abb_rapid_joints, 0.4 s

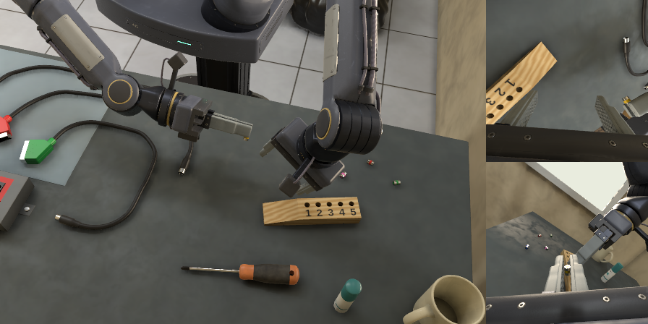R joints -11 83 40 70 45 33 19, 440 334 121, -20 97 -14, 74 24 62, 8. L joints 35 39 8 68 -7 82 -43, 467 426 86, -15 -37 -92, -25 -88 40, 84. Torso joints 466. Camera 924 528 779, -52 -21 -83, -41 91 3
T_ROB_R: MoveAbsJ [-11.2,83.0,40.1,70.1,44.8,33.3,19.0], vmax, fine, tool0;
T_ROB_R: g_MoveTo 8.3;
T_ROB_L: MoveAbsJ [35.1,38.8,7.5,67.8,-7.1,82.2,-42.5], vmax, fine, tool0;
T_ROB_L: g_MoveTo 84.2;
Set_torso [465.8];

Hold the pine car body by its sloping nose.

T_ROB_R: MoveAbsJ [-10.7,81.5,40.5,72.8,51.7,27.5,28.6], vmax, fine, tool0;
T_ROB_R: g_MoveTo 0.0;
T_ROB_L: MoveAbsJ [32.9,38.7,8.6,69.9,-15.1,76.1,-54.1], vmax, fine, tool0;
